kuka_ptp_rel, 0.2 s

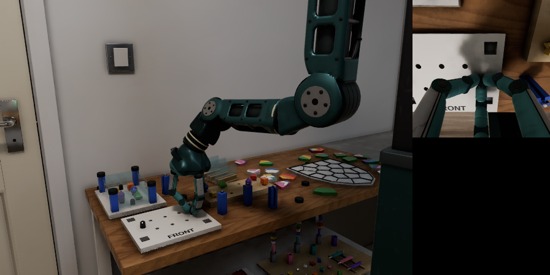R joints -7 -6 93 31 -60 127, 381 88 37, -1 0 -100, -63 -77 0, 7, tips 0 -12 152, 10 6 152, -10 6 152. Torso joints 806. Base. Camera -234 516 381, 77 -60 -22, -62 -78 -3

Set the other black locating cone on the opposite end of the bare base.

PTP_REL {A1 -0.16, A2 -0.16, A3 -0.24, A4 0.00, A5 0.56, A6 -0.24}
GRIP(0.0)
